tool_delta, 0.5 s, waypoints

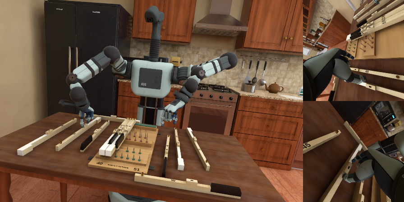R -317 368 920, 0 100 1, 15 -1 99, 29, tips 13 10 105, 13 67 105, 5 36 62, -8 33 55. L 108 285 807, 0 100 0, 80 0 60, 43, tips 12 -2 104, 13 -77 105, 6 -37 62, -9 -34 55. Base. Camera 410, 2 23 97, 100 -10 0

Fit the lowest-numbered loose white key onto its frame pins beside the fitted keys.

R500500508500499500476t501518497i502479496m500500497r500500497 L500500500t500500500i500500500m500500500r500500499 B500500500
